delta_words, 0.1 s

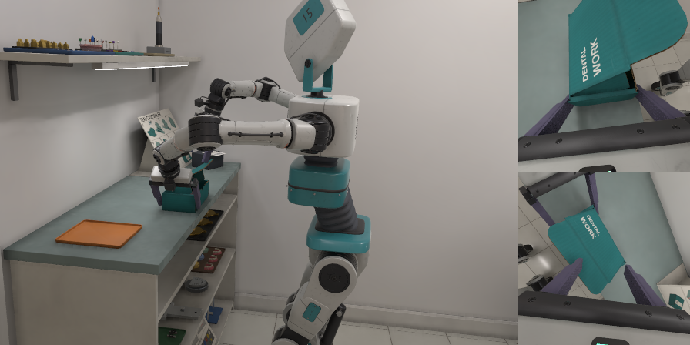R -212 363 1742, -31 95 3, -65 -24 72, 92. L -259 515 1613, 8 81 58, 99 -1 -12, 128. Base. Camera 547, 1 24 97, 100 -4 0

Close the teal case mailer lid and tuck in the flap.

R right 1 up 1 tipleft 2 L right 1 down 5 away 11 tipaway 0 B500500500
